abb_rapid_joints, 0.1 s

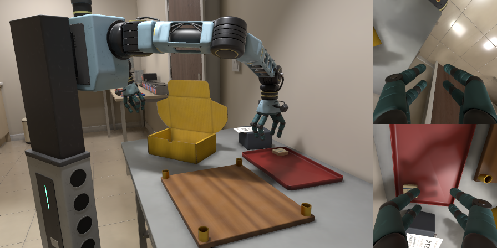R joints 88 80 -111 83 93 -67 -148, 425 -520 102, 0 1 -100, -86 51 1, 55, tips 19 -36 131, 19 36 131, -19 36 131, -19 -36 131. L joints 96 55 -115 125 71 -62 -16, 420 160 146, 20 -11 -97, 3 99 -10, 32, tips 19 24 131, 19 -24 131, -19 -24 131, -19 24 131. Torso joints 766. Base. Camera -570 -871 401, 79 57 -24, 58 -81 -4
T_ROB_R: MoveAbsJ [87.5,80.3,-110.7,82.5,93.3,-67.0,-147.6], vmax, fine, tool0;
T_ROB_R: g_MoveTo 55.1;
T_ROB_R: Set_thumb [18.9,-35.6,130.9];
T_ROB_R: Set_index [18.6,35.7,131.0];
T_ROB_R: Set_middle [-18.6,35.7,131.0];
T_ROB_R: Set_ring [-18.6,-35.7,130.9];
T_ROB_L: MoveAbsJ [96.0,55.0,-115.1,124.5,70.8,-61.8,-16.5], vmax, fine, tool0;
T_ROB_L: g_MoveTo 32.0;
T_ROB_L: Set_thumb [18.6,23.8,130.9];
T_ROB_L: Set_index [18.6,-24.4,131.3];
T_ROB_L: Set_middle [-18.6,-24.2,131.0];
T_ROB_L: Set_ring [-18.6,23.9,131.1];
Set_torso [766.4];
Set_base [0.0,0.0,0.0];

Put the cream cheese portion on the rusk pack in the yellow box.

T_ROB_R: MoveAbsJ [80.4,61.6,-108.4,53.9,102.5,-65.4,-153.8], vmax, fine, tool0;
T_ROB_R: g_MoveTo 55.7;
T_ROB_R: Set_thumb [18.9,-36.3,130.8];
T_ROB_R: Set_index [18.6,36.4,131.0];
T_ROB_R: Set_middle [-18.6,35.8,131.0];
T_ROB_R: Set_ring [-18.6,-36.7,130.9];
T_ROB_L: MoveAbsJ [96.0,55.1,-115.1,124.7,70.8,-61.9,-16.4], vmax, fine, tool0;
T_ROB_L: g_MoveTo 32.3;
T_ROB_L: Set_thumb [18.6,23.9,130.6];
T_ROB_L: Set_index [18.6,-24.3,131.4];
T_ROB_L: Set_middle [-18.6,-24.1,131.1];
T_ROB_L: Set_ring [-18.6,24.0,131.0];
Set_base [-0.1,0.2,0.0];
